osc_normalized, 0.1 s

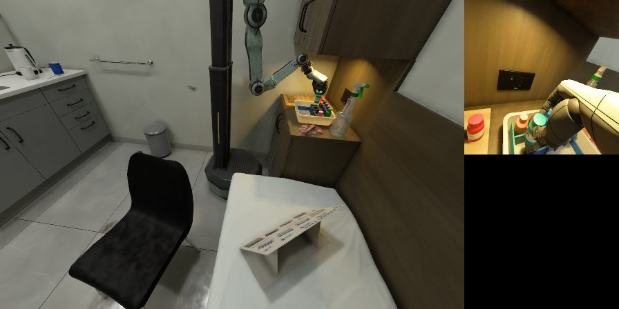R 592 69 981, 31 13 -94, 76 -63 16, 13, tips 19 34 149, 20 78 150, 8 54 76, -13 52 68. Base. Camera 164 -1278 1375, -11 78 -62, 99 17 3

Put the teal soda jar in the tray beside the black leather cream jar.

[-0.006, -0.142, -0.005, 0.007, -0.006, -0.047, 1.00, 0.000, 0.000, 0.000, 0.000, 0.000, 0.000, 0.000, 0.000, 0.000, 0.000, 0.000, 0.000, 0.000, 0.000, 0.000]
